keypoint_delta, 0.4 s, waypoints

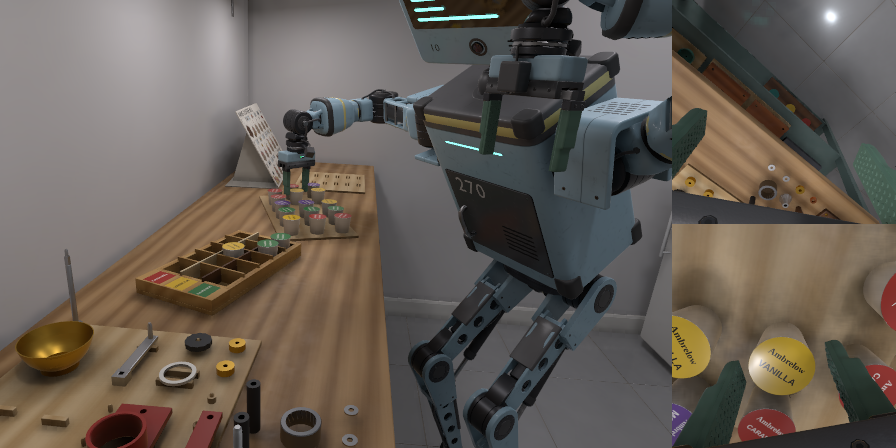R -107 365 1433, -1 100 1, -72 0 -69, 60. L 249 94 620, 0 100 0, 45 0 -89, 110. Base. Camera 421, 2 31 95, 100 -5 0

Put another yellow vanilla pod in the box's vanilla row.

R501503500486499489513499513 L500500500 B500500500
